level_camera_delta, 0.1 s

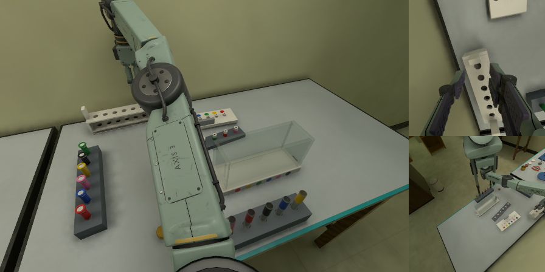R -239 333 622, 0 100 0, 10 0 -100, 40. Base. Head 10 43. Camera 485, 0 69 73, 100 0 0

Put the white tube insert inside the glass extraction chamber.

R500523505500500500500 B500500500
